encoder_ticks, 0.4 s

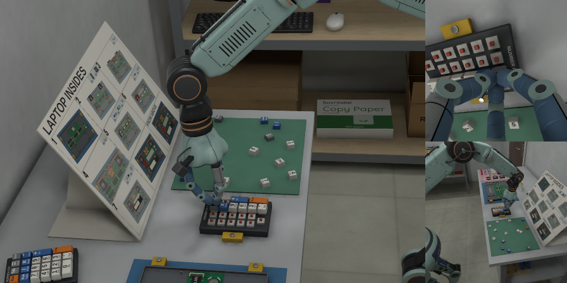R joints -17 46 76 9 57 59, 537 209 54, -13 14 -98, 65 -73 -19, 0, tips 0 -7 147, 7 4 148, -8 4 148. Torso joints 290. Base. Camera 338 1250 960, 14 -80 -59, -99 -12 -8
1860,2570,2908,2155,2697,2722,0,0,-7,147,7,4,148,-8,4,148,290,0,0,2048

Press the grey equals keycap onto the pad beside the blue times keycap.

1860,2592,2905,2157,2680,2719,0,0,-3,145,1,0,145,-4,3,145,290,0,0,2048
